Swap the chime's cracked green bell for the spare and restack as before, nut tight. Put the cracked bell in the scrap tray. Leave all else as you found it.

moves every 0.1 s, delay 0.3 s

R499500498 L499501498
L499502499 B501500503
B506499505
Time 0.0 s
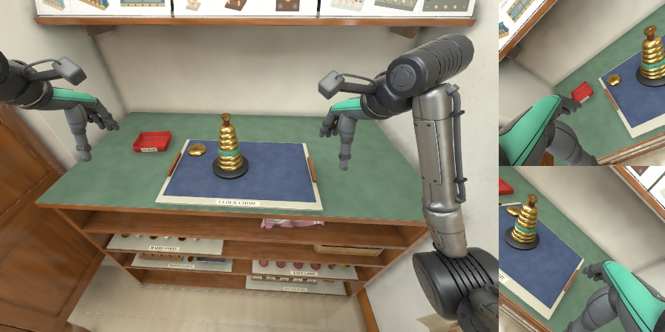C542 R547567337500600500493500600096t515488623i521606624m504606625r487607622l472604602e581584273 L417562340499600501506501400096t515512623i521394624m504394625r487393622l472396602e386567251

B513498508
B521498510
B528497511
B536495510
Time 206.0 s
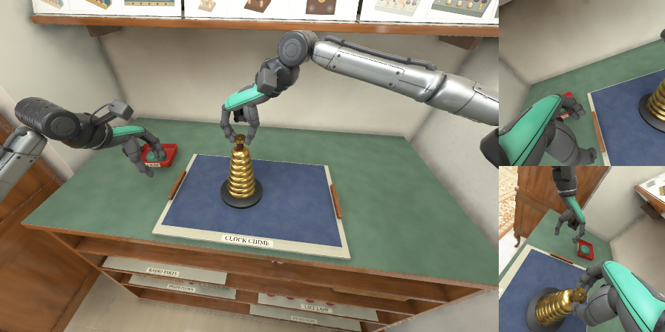C543 R495569347500600498410501543021t515529624i523565625m506565625r490541561l479540555e588529289 L440584344530595501506500400059t515490624i524416626m506416625r490460566l479461559e393575246

R500499499500531500500l500501498
R500500499500531500500r499501498
R500500499501530499500e478492508
R500499499501530499500
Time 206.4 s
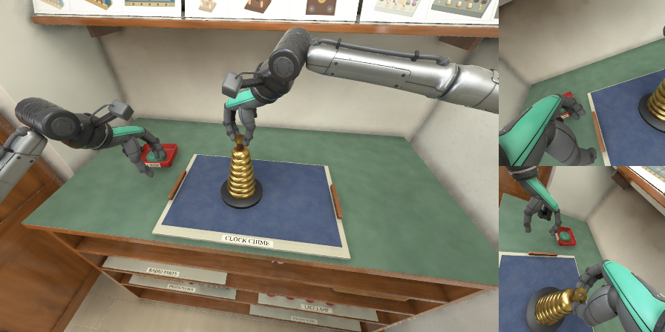C543 R495569346500600498435502576020t515530624i524564625m506565625r491541558l479541553e589523288 L440584344530595501506500400059t515490624i524416626m506416625r490460566l479461559e393575246

R500499499500530499500
R500500499500531500500
R500499499500531499500e470495508
R501499499500530499500
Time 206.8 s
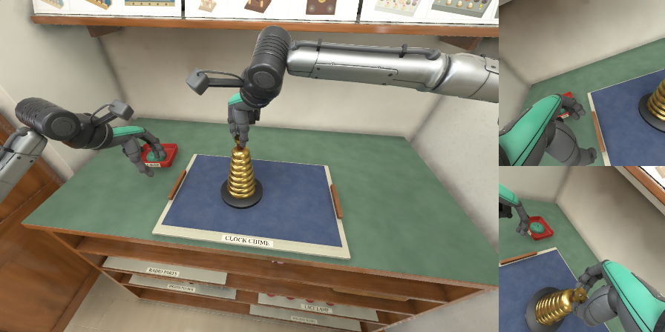C543 R495569346500600498471502596020t515530624i524564625m506565625r490542556l478541551e584519289 L440584343530595501506500400059t515490624i524416626m506416625r490460566l479461559e393575246

R501499499500530499500
R501500499500530499500
R501499498500530499500e465501506 Le506501510
R501499498500530499500t501515496i499495499m500494498r500501500
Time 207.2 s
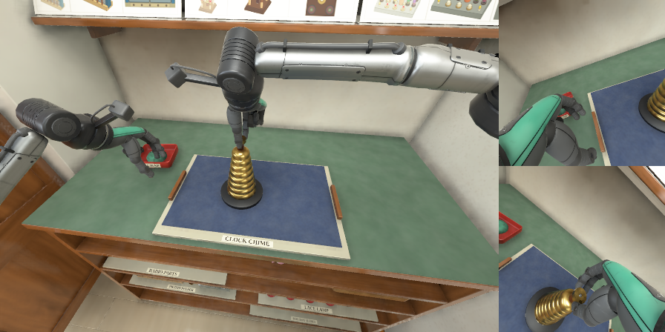C543 R495570346500600498513502599020t515529624i524564625m506564625r490542556l478541551e575516292 L440584344530595501506500400059t515490624i524416626m506416625r490460566l479461559e393576246

R501499498500531499500t500501500i500499500m500499500r500500499
R501500498500515500500t500499500i500501500m500501500r500499500
R501500498500482500500t500499500i500502500m500502500r500499500
R501501499500453500500t501499500i500502500e536503497
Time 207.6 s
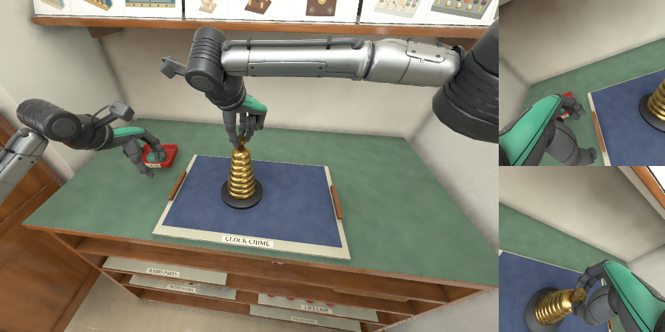C543 R495569346500600498552501586020t515529624i524564625m506565625r490542556l478541551e564515293 L440584344530595501506499400059t515490624i524416626m506416625r490460566l479461559e393575246

R501501499500441500500t500498500i500503500m500503500r500501500
R501501499500439501500t500498500i500502500
R500500498499438501500i500501500e541518492
R500501498500440501500t500498500i500501500m500501500r500499502l500499502
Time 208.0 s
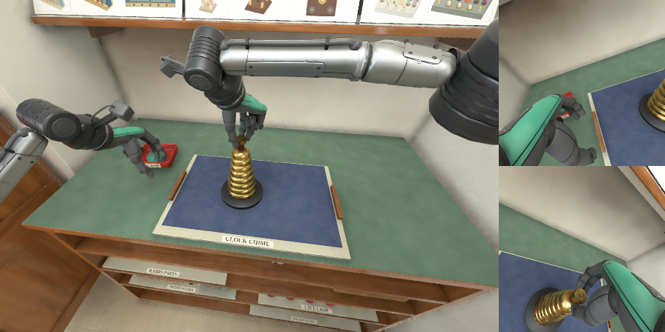C543 R495569347500600498539502592025t516526625i524566625m506567625r490541556l478541551e568515293 L440584344530595501506500400059t515490624i524416626m506416625r490460566l479461559e393575246

R500500499500443501500l501498503
R501501499500446502500t500505499i500498500m501497500r500498510l501498508
R501501499500447502500t500506500i500496500m501496500
R500501499500448502500m501495500l500500505
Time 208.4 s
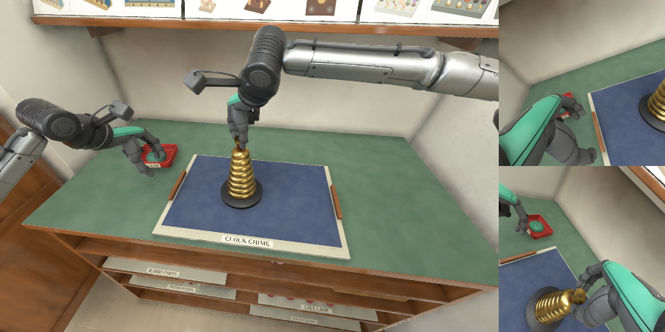C543 R495569346501600497458503591029t515525625i524568625m506569625r490542557l478541552e585520289 L440584344530595501506500400059t515490624i524416626m506416625r490460566l479461559e393575245

R499501498500462502500t499499500i500496500m500495500
R499501497500482502500t500503499i499499500m500499500r500501500
Rt501514496i499495499m499496498r500501498l500500498
R500500497t502524492i498491497m499493496r500500497
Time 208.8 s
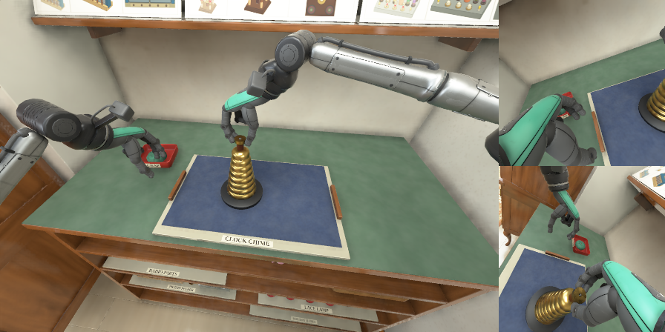C543 R495569347502600498408502540023t516528625i524566625m507566625r490540566l479539559e587529290 L440584344530595501506500400059t515490624i524416626m506416625r490460566l479461559e393575246

Rt503526491i498489496m499490495r500500497l501500497
R499500498500504500500i498487496m500490496r500500497l501501497e491499504
R499499498500515500500r500500497e497494501
R499499498500525500500r500500497l501501498
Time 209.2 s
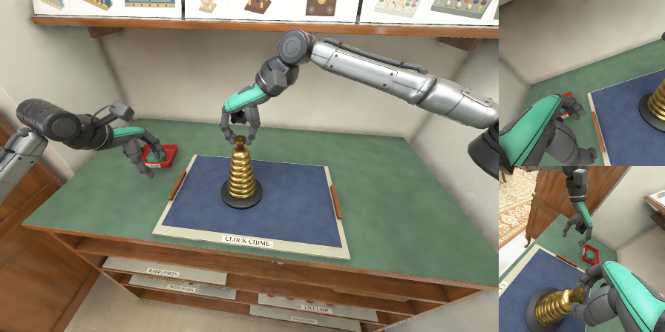C543 R495569347500600498403501525020t515529624i524566625m506564625r490540565l479539558e586531290 L440584344530595501506500400059t515490624i524416626m506416625r490460566l479461559e393575246

R500499498501530500500r500500497l500500498
R500499498501530500500
R499499498501530499500t504525491r500501497l500500498
R499499498500531499500e489488503
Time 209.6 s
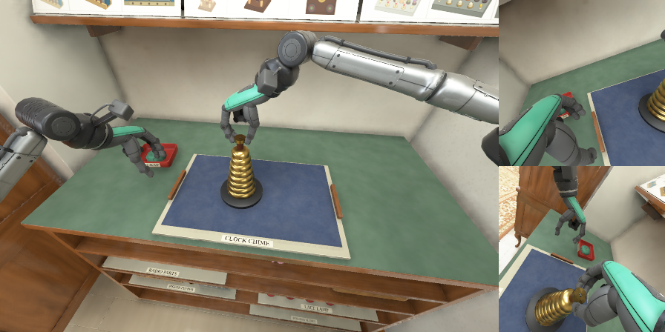C543 R495569347500600498409501542019t514529624i523565625m506563624r490540561l479540555e588528289 L440584343530595501506499400059t515490624i524416626m506416625r490460566l479461559e393575246

R499499498500531500500
R499499498501531500500r499501498l500501499
R499499498501531500500
R499499499500530499500e476492508
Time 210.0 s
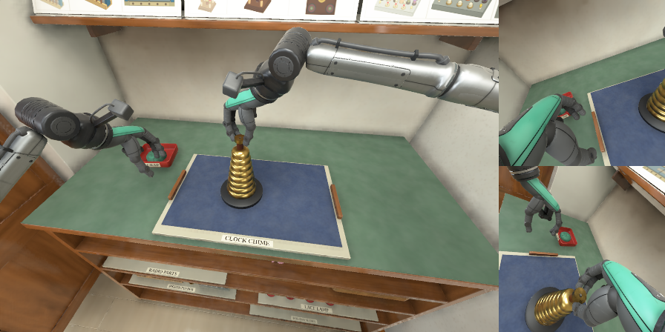C543 R495569346500600498434502575019t514530624i523565625m506563624r490541558l479540553e589523288 L440584343530595501506500400059t515490624i524416626m506416625r490460566l479461559e393575246

R499499499500530499500t506525491r500501499l500501499
R499498498500531499500
R499499498501531500500
R499499498501531500500e468497509
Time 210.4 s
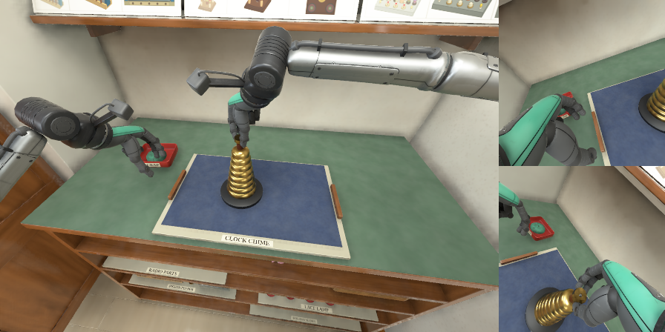C543 R495569346500600498470502595019t513530624i523564625m506563624r490542557l478541552e584518289 L440584343530595501506500400059t515490624i524416626m506416625r490460566l479461559e393575246

R500498498500531499500
R500498498500528499500
R500501498501493500500t511524491m499489495r500501500 L500501498
hold
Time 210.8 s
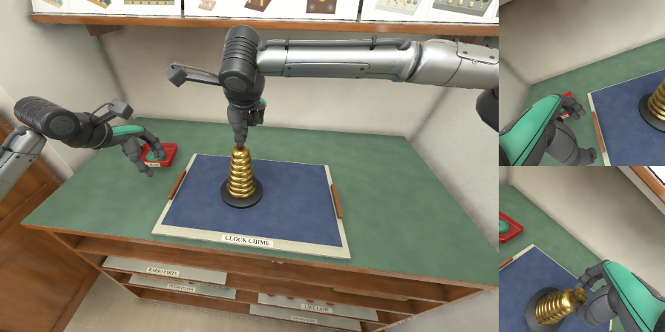C543 R495569346499600498511502599019t511530624i523564625m506564625r490542556l478542551e575515291 L440583343530595501506500400059t515490624i524416626m506416625r490460566l479461559e393575246

hold
L500500498
hold
Rt506516496i499492498m500494498
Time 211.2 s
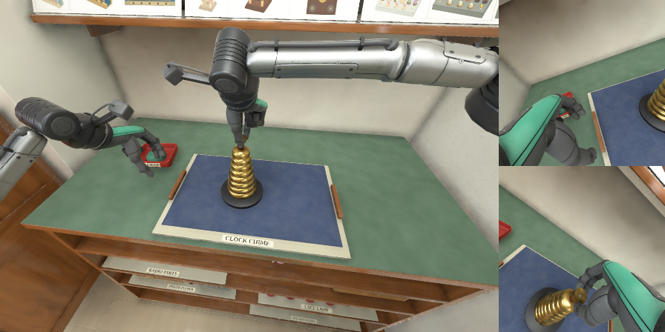C543 R495569346500600499516501599019t513530624i523564625m506563624r490543556l478542551e574515291 L440584343530595501506500400059t515490624i524416626m506416625r490460566l479461559e393575246

Rt502504499i500498499m500498499
Rt500499500i500501500m500501500
Rt500499500i500502500m500501500
Rt501499500i500502500m500502500
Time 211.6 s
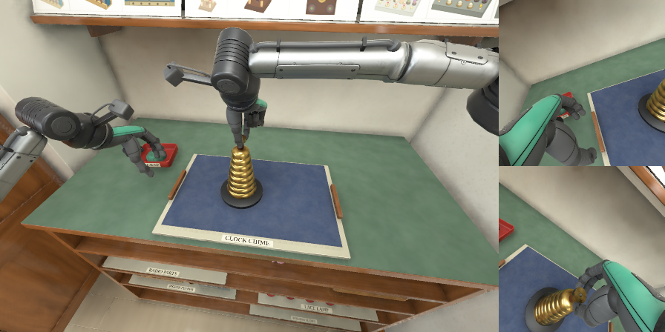C543 R495569346500600499515501599019t513530624i524565625m506563624r490543556l478542551e574515291 L440584343530595501506500400059t515490624i524416626m506416625r490460566l479461559e393575246

R500500498t501498500i500503500m500503500
Rt502494500i500505500m500506500r500499502l500499501
Rt502494500m500506500r500500504l500500503
Rr500499504l500499504
